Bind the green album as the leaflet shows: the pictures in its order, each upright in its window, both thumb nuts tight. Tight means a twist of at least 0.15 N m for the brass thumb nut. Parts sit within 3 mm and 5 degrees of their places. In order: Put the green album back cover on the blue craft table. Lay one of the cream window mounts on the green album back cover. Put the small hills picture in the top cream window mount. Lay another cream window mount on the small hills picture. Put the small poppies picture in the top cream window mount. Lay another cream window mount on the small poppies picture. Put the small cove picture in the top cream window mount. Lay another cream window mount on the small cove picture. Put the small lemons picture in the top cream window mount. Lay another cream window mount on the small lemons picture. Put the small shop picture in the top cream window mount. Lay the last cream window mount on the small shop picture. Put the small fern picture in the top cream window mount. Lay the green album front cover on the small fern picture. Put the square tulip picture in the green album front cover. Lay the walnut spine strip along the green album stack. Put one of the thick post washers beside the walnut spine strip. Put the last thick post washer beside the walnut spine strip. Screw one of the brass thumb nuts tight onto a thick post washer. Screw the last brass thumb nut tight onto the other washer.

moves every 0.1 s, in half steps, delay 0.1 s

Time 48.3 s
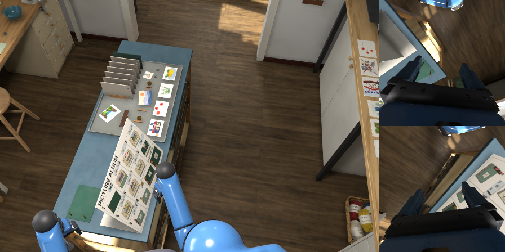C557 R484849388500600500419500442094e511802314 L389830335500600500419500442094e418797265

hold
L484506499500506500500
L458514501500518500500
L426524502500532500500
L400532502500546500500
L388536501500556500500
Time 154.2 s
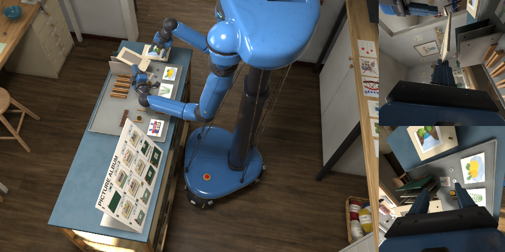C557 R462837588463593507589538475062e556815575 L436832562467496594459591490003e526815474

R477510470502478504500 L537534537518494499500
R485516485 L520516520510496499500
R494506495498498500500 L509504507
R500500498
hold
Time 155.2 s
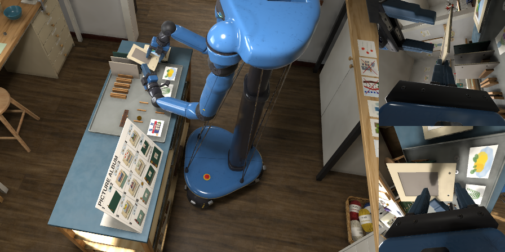C557 R458837580460591502591540493062e555815576 L445839570463482591460592501003e526815476

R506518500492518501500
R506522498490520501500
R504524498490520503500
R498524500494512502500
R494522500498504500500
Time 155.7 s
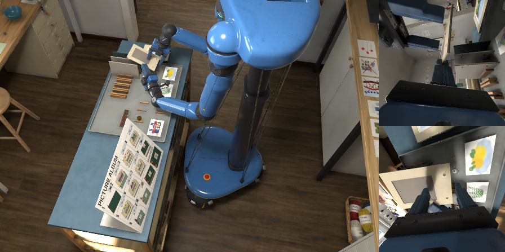C557 R459842580459591502589540477062e558815576 L445839570463482591460592501003e526815476

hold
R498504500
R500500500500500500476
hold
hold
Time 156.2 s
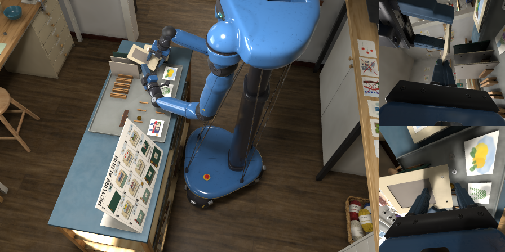C557 R458845580459591502588540475062e558815576 L445839570463483591460592501003e526815476

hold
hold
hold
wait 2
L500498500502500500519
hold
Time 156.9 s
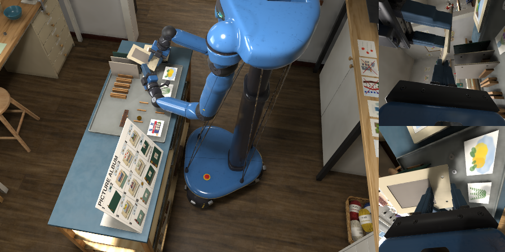C557 R458845580459591502588540475043e558815576 L445839570463482591460592501003e526815476

hold
hold
hold
hold
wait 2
L510504477
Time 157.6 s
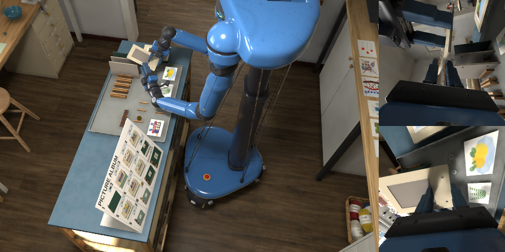C557 R458845580459591502588540475043e558815576 L445839570463482591460592502022e526815477

L520510452
L527514436
R502498502 L526510432498500500500
R508498521 L512506447490500499500
R514498545500500498500 L492500473482498497500
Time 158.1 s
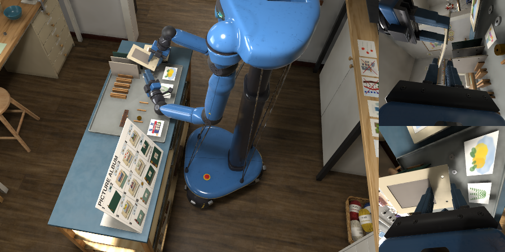C557 R458845580459591502588540475043e558815576 L450842558463483591460592501022e535816470

R518500571500498494500 L468492499470496496500
R519502589501496492500 L453488516460494497500
R516506593505498486500 L447484520458492497500
R509508588506500479500 L455488516459490495500
R507516580506500475500 L459490511459490495500
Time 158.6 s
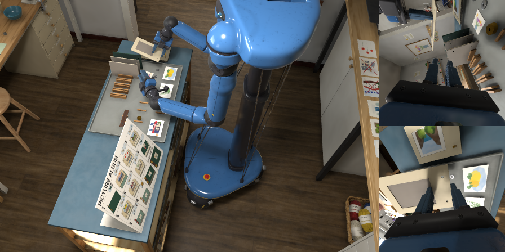C557 R462845600465594501591534477043e554815573 L442840557459511591463589473022e536816470

R506522572504498474500 L461490511457492495500
R508530570502494470500 L459490511453492496500
R514538571497490466500 L455490512449490494500
R515542559496492470500 L445486513445490494500
R509542535497494482500 L435480515441488493500
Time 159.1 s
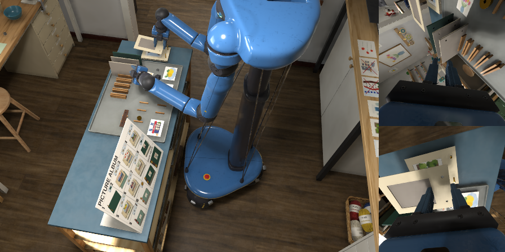C557 R465853620491600501598509482043e537815581 L430837560453548574470571436022e526815476

R503532516499496492500 L439478513445488494500
R500514504 L449478510457492495500
L466484505472494496500
hold
hold
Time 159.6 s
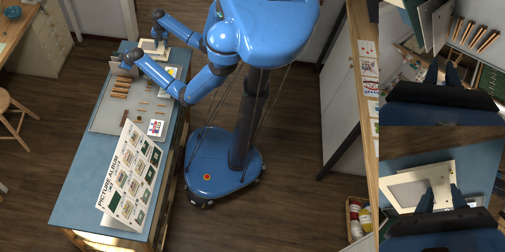C557 R466860625500600500599500485043e533815584 L415832564451576543479538410022e506807492

hold
L500500500
hold
hold
hold
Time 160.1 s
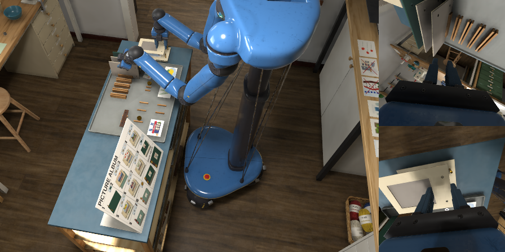C557 R466860625500600500599500485043e533815584 L415831564451576542480537409022e506807493

hold
hold
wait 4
R512502499
R524506498
R528508498
